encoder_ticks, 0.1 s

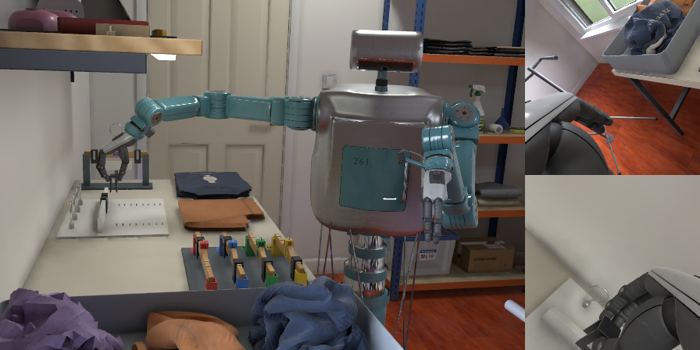R joints 97 113 -91 87 63 -61 50, 276 -770 164, 0 -1 -100, 38 -93 1, 17, tips 15 31 124, 23 63 125, 7 63 125. L joints 47 -1 -21 110 0 -112 20, 544 118 164, 0 0 -100, -100 0 0, 96, tips 15 12 123, 21 -106 124, 4 -106 125. Torso joints 269. Base. Camera 1860 -55 548, -96 -16 -21, -17 98 4
3153,3333,1017,3038,2766,1353,2613,17,15,31,124,23,63,125,7,63,125,2585,2042,1815,3303,2047,779,2281,96,15,12,123,21,-106,124,4,-106,125,269,0,0,2048

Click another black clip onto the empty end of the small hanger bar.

3137,3296,1027,3123,2721,1298,2734,2,16,41,122,23,59,124,6,59,123,2585,2042,1815,3303,2047,779,2281,96,15,12,123,21,-106,124,4,-106,125,269,0,0,2048
